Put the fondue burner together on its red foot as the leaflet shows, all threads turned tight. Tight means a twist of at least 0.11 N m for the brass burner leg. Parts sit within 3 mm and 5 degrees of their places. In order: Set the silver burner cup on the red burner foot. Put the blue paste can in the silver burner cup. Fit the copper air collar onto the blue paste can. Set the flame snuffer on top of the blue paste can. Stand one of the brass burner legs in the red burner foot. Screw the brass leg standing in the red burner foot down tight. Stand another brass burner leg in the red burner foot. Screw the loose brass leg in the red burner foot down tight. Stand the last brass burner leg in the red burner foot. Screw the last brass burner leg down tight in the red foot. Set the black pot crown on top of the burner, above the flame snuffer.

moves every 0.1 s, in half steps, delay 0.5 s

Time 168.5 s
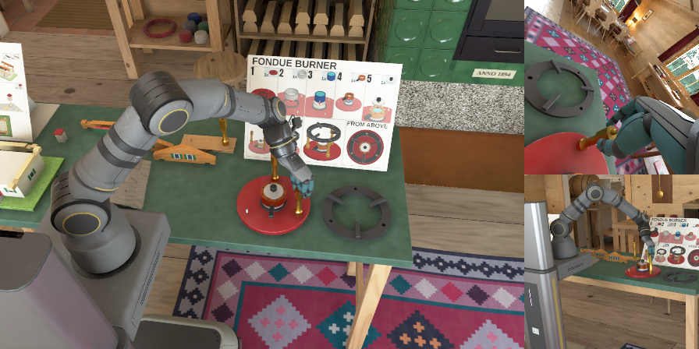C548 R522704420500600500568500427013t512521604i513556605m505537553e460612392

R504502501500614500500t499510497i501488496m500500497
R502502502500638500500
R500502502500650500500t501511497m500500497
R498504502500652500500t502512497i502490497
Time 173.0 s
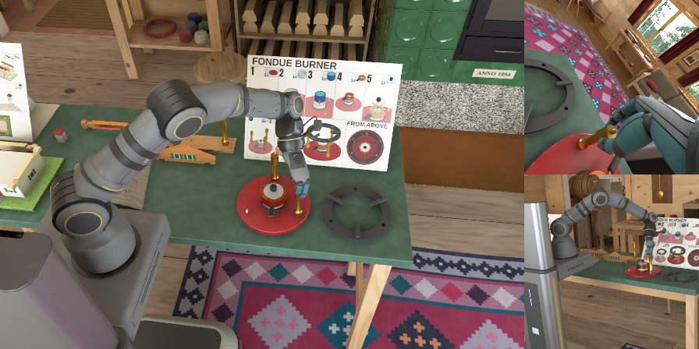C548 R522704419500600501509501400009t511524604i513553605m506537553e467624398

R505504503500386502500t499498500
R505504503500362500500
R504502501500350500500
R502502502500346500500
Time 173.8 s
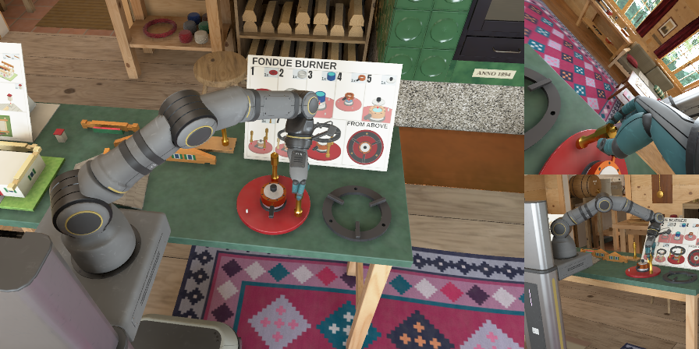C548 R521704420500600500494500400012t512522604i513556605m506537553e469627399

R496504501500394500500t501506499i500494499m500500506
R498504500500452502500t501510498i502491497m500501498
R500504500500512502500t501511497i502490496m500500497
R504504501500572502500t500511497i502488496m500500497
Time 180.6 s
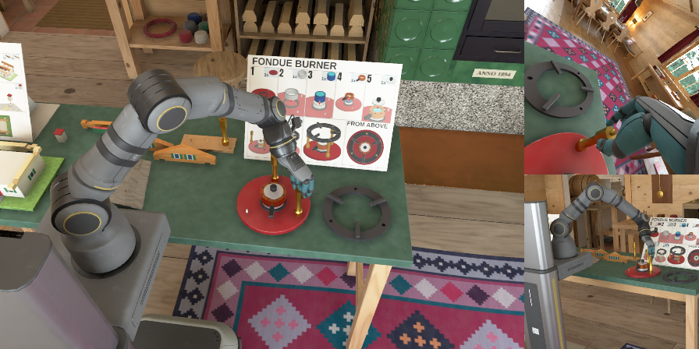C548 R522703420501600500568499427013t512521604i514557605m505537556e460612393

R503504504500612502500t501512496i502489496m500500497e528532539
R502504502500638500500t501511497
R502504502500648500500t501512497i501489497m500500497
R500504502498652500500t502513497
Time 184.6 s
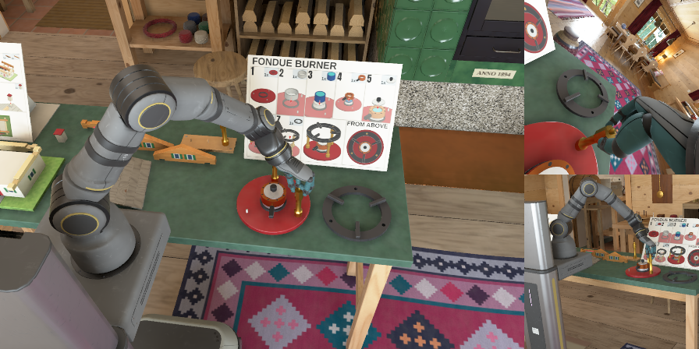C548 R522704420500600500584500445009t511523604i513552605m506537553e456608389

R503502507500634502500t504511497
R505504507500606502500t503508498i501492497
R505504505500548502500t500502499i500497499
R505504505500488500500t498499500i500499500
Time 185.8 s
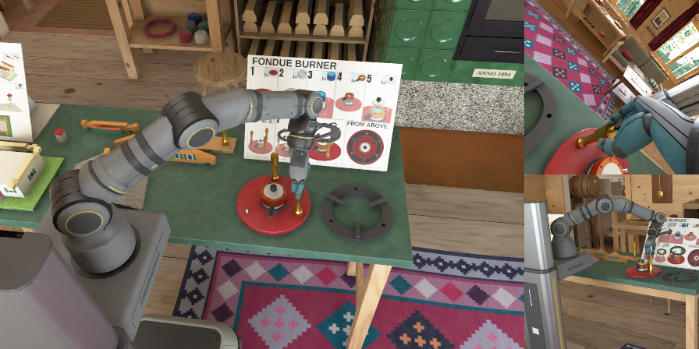C548 R521704420500600500484500401013t511522604i513557606m506538553e470631401

R498504502500366502500t501499501
R496504501500392502500t501504500i500495499m500500505
R498504500500442502500t501508498i501492498m500500499
R500504502500492500500t501514496i502487496m500500497
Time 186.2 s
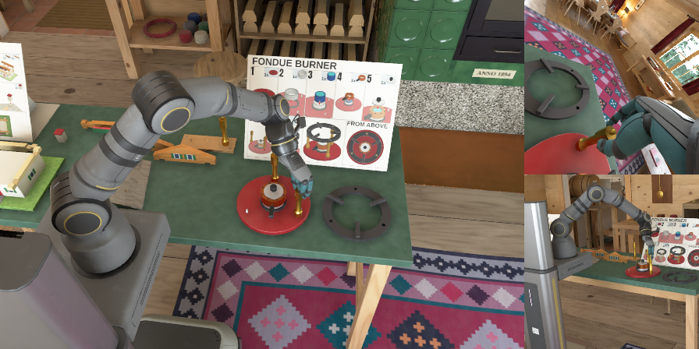C548 R522703420500600500560500420013t511521604i513556606m506538553e462615395

R502504502500540500500i502487496
R503502504500568500500t500511497m500500497
R503502504500574500500i502487496
R502502502500566500500m500500497e512514520
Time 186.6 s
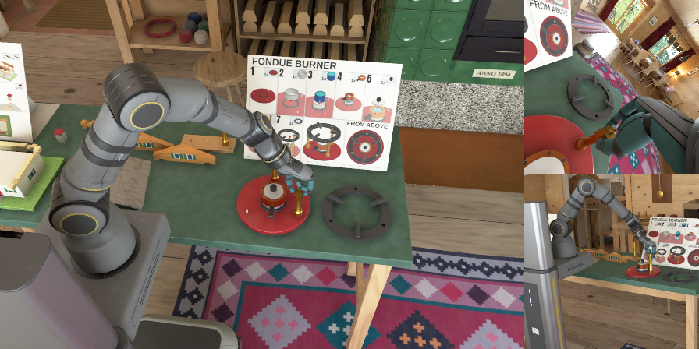C548 R522704420500600499597500476011t513522605i513554605m505536562e454606387

R500504502500544500500
hold
Ri502488496m500500498
hold
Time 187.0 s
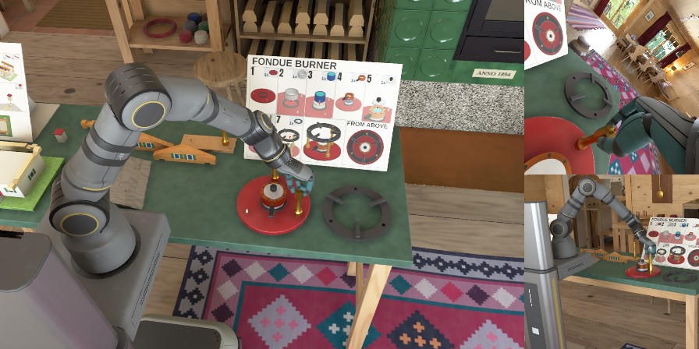C548 R521704420500600500592500461008t512524604i513553605m505537558e455606388

hold
Rt503511497m500501498
hold
hold
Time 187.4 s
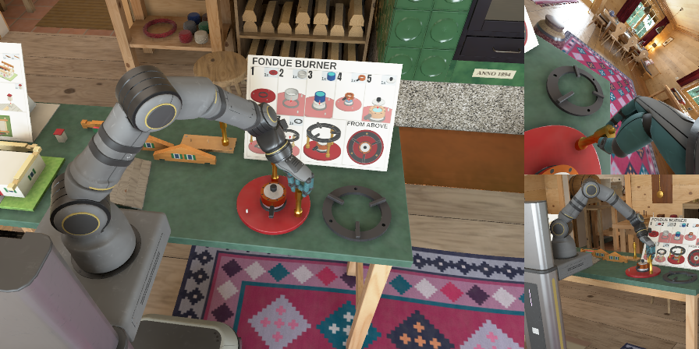C548 R521704420500600500580500440008t512524604i513553605m505537556e458609390

R503502504500516502500t503518494i504480492
R503502504500534502500t504527489i506471486
R505502503500558500500t503528488i504470485
R505502503500578500500t504527488
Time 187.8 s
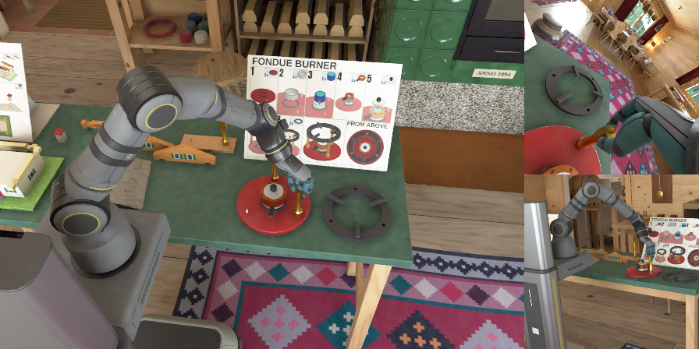C548 R521704420500600500580499440009t512524604i513553605m505537554e458609390

R502502502500590500500t505528488
R502502502500596500500
R502502502500598500500t505521492i504477490
R503504504500598500500t506523491
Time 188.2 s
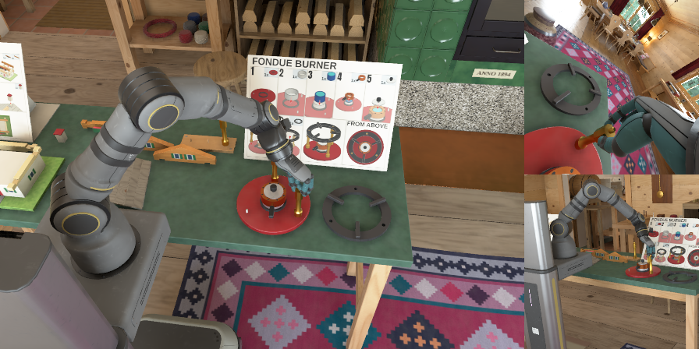C548 R521704420500600500574500432008t512525604i515553605m505538553e459610391

R503504504500598502500t507524490i504475488
R503502504500596502500t509527489i506473487
R503502504500586502500t510528488i505472486
R503502504500570502500t511528488
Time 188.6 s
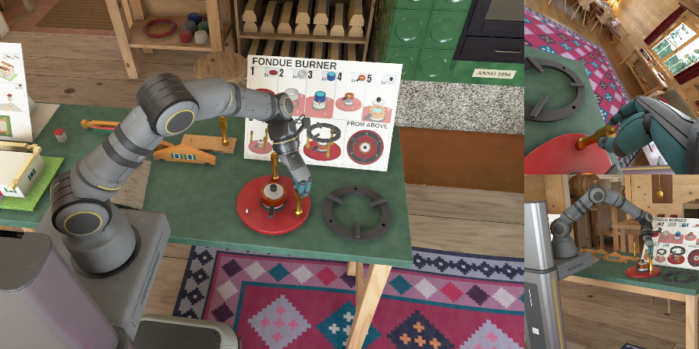C548 R522704420500600500536500407008t510525604i514552605m505538553e463617396

R503502506500546502500
R503502506500526500500t514528488
hold
Rt516528487
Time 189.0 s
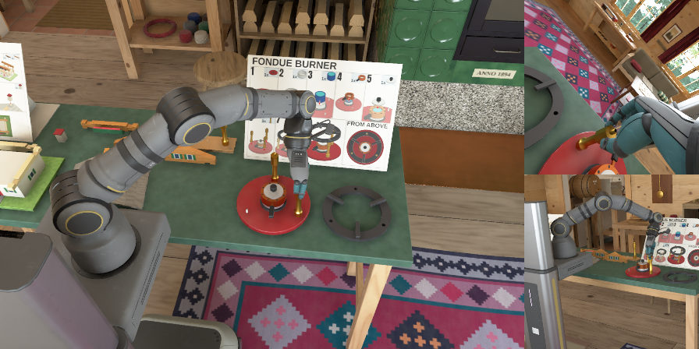C548 R522704419500600500485500401007t507525604i514552605m505538553e469627400

hold
hold
Rt517529487
hold
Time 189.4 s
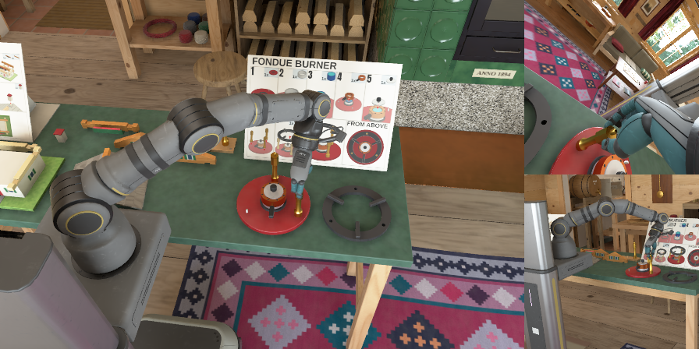C548 R522704419500600500461500408006t505525603i515551605m505538553e472634401

Rt518529487
hold
Rt519529486
hold
R505502503500500500500t520529486
hold
hold
hold
R505502503500500500500
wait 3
Rt516529487
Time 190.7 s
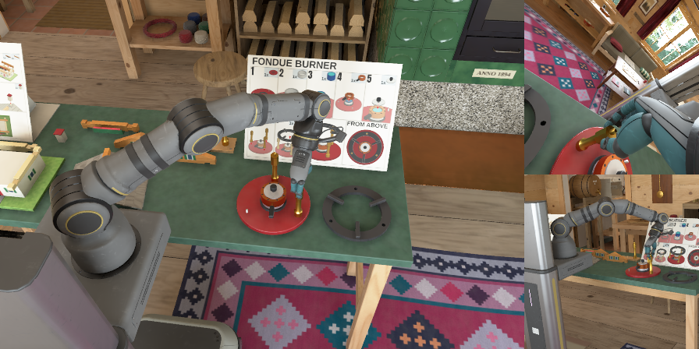C548 R522704419501600499461500408007t508525604i516551605m505538553e472635401

R502502508502496502500t497508498i501489496
R503500516502492502500t488477509i500507502
R503500516502488502500t488475509i500509502
R501502514502488502500t488477507i500508501
R501508514502490502500t487479506
Rt486478506i501504501
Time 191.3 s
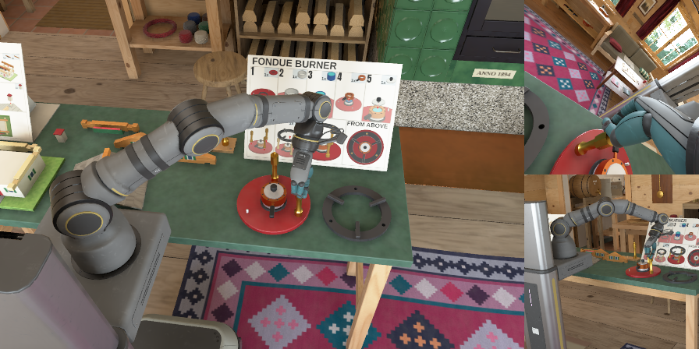C548 R522704418501600499460499408000t525549594i515543603m505538553e472635401

R499508516500494502500t487470507i500506501m500499504
Rt485466506i499506500m500500505
Rt483462505i498504500m500500505
R500510520t481460504i498502500m500500505
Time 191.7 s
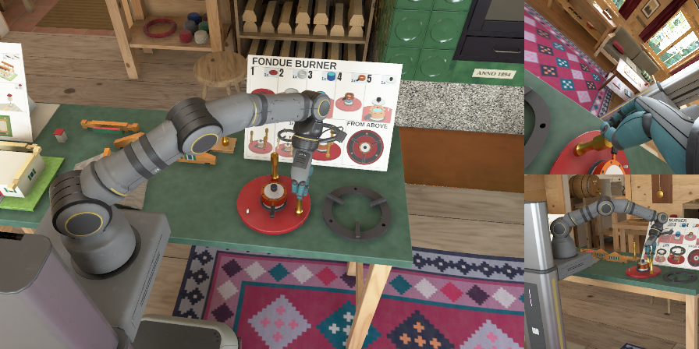C548 R522703418500600500464500407000t522541598i515552605m505538553e472633401

Rt481468499m500500504
Rt498499500m500500503
R508502499500498500500t506514501
R506504501t508518501m500500501
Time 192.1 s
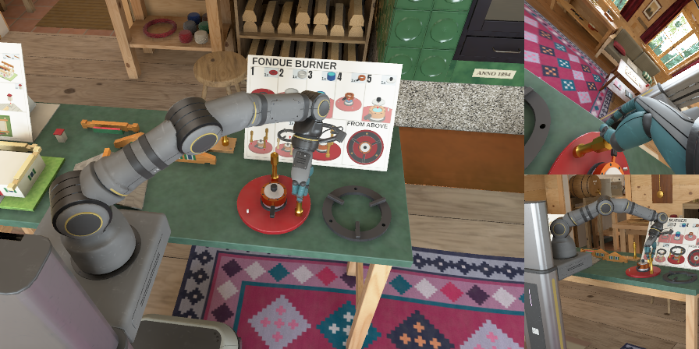C548 R522703417500600499465500406000t522536600i515559605m505537557e472633400

Rt506512500
hold
hold
hold
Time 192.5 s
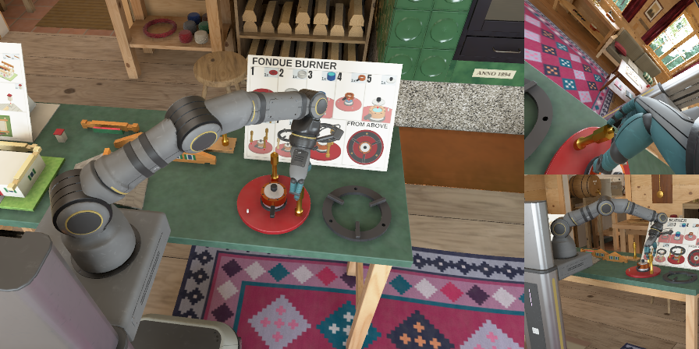C548 R521704420500600500467500406033t505503604i513560605m505537561e471633401

hold
R507504503
hold
hold
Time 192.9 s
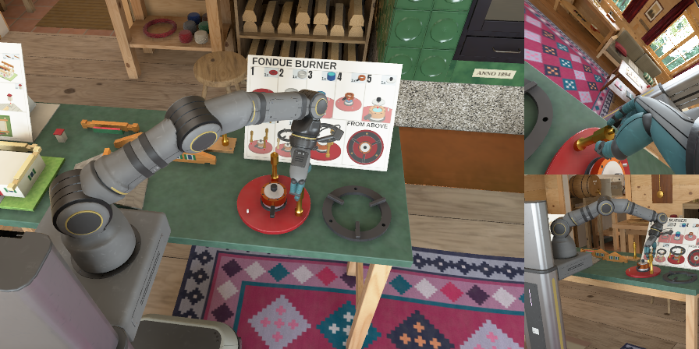C548 R521704420500600500467500406018t513518604i513560605m505537562e471633401

hold
R505482503500492500500
R501460506500484500500
R495436515500472500500
R483426530500464500500i500501500
R467432551500456500500
R451446573500452500500t500499500
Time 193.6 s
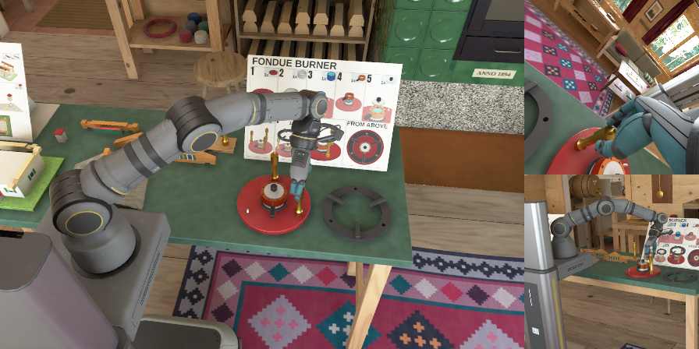C548 R522704420500600500467500405018t513518604i513560605m505537562e471633401

R436460592500450502500
R428470601500450502500
R423476608500450502500
R419482611500450500500t500499500i499501500
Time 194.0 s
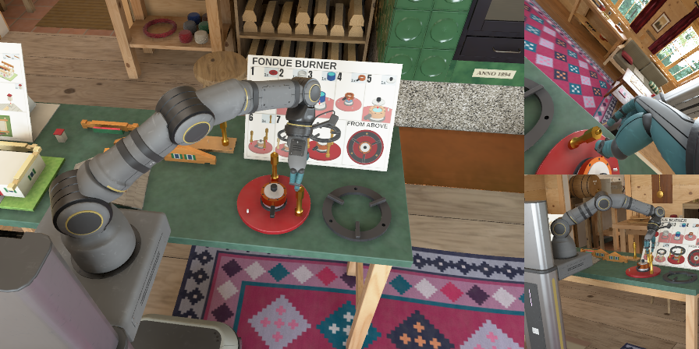C548 R520694422500600500481500402018t513518604i513560605m505537562e469627400

R420486613500450500500
R418490615500448500500t500499500
R418496613500448502500i500501500
R418500613500448502500t500499500
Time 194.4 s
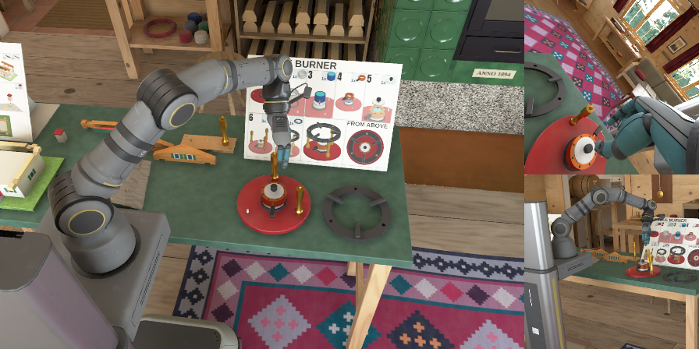C548 R510688435500600500507500400019t513518604i513561605m505537562e462619403

R418506613500450502500
R418512613502452500500t500499500i500501500
R416520614502454500500
R416524614502456500500t500499500i500501500
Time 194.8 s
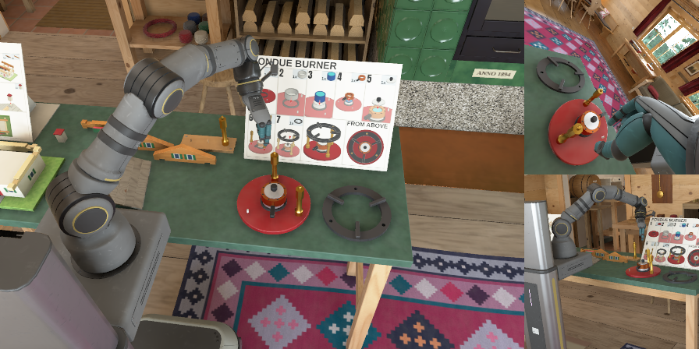C548 R497685452500600500533500406020t513517604i512562605m505537562e455617408

R422532604500456500500
R432536592500456500500
R450538569500460500500
R468534547502464500500
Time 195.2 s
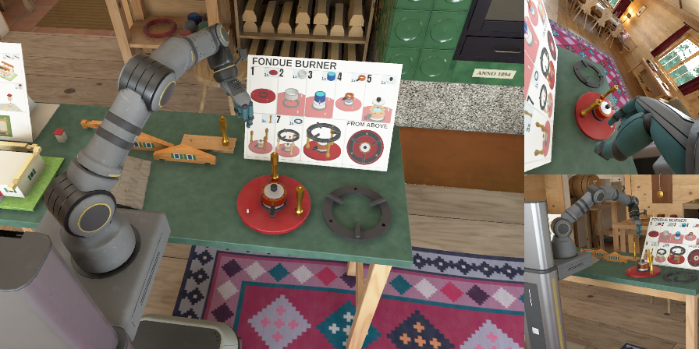C548 R485685469500600500557500418021t512516604i513563605m505537562e450619415

R483528526502472500500
R492524512502480502500
hold
hold
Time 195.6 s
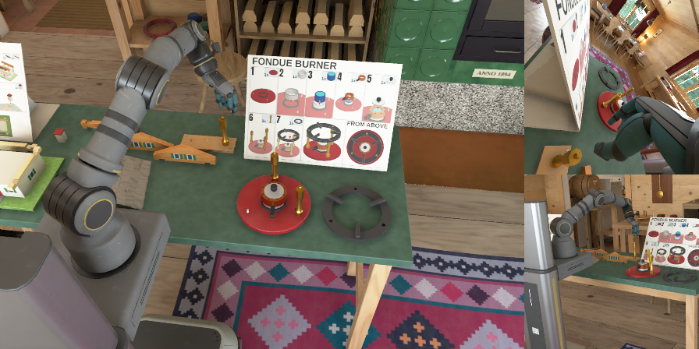C548 R473690485500600500575500433022t512515604i513563605m505537562e445625424

R502504500500498500500
hold
hold
hold
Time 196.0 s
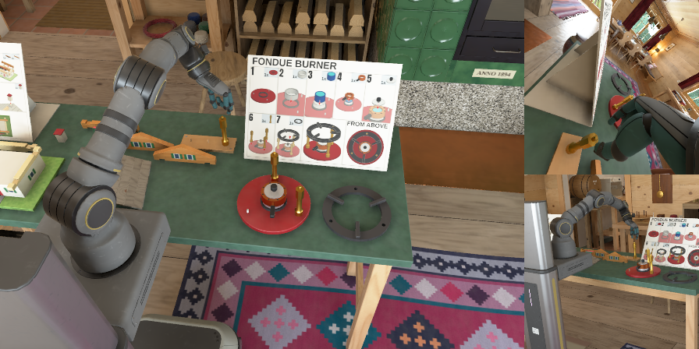C548 R469694489500600500583500445022t512515604i513563605m505537562e443626426

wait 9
R502520498
R502538498
R502554498
R502558500
R502552500
R502544500
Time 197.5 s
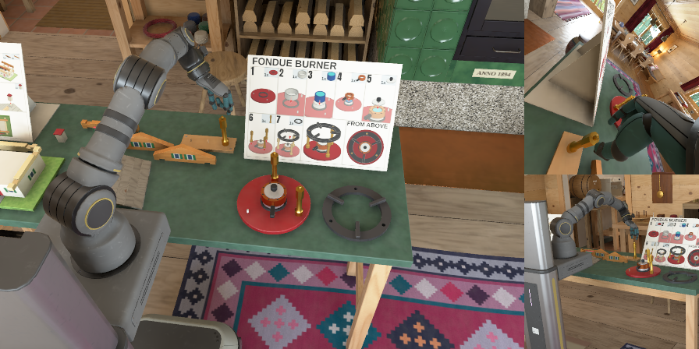C548 R469694489500600500584500446022t512515604i513563605m505537562e443626426

hold
R502516500500502500500
hold
hold
